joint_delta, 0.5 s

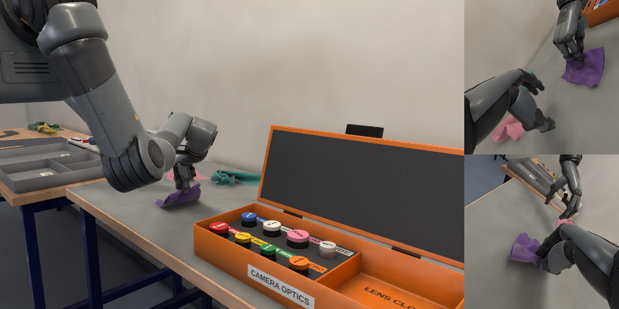R joints 11 18 -37 102 45 -65 -38, 467 2 56, 2 6 -100, 24 97 6, 0, tips 13 36 124, 24 53 125, 6 51 125, -14 43 56. L joints 47 78 -94 107 -31 -6 104, 488 190 94, 12 -9 -99, -74 65 -15, 68, tips 17 -4 123, 27 -89 125, 6 -89 125, -13 -40 67. Torso joints 821. Camera -159 -885 397, 67 71 -21, 73 -68 0

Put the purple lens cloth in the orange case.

R475450547554454417504499t505519494i499490496m500492496r500500500 L499501501501499500500501t500500500i500500500m500500500r500500500
